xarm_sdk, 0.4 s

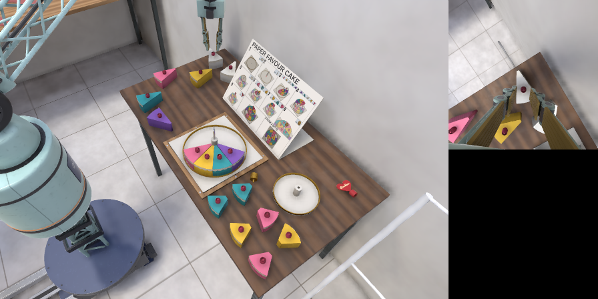R 938 304 109, 0 0 -100, 77 -64 0, 38. Base. Camera 265 -797 971, 33 49 -80, 83 -56 0
arm.set_servo_cartesian([937.6, 303.8, 109.4, -180.0, 0.2, 50.1])
arm.set_gripper_position(183)
base.move(0.0, 0.0, 0.0)

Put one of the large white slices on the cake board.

arm.set_servo_cartesian([938.5, 303.3, 79.1, -180.0, 0.2, 50.1])
base.move(-0.2, -0.1, 0.0)
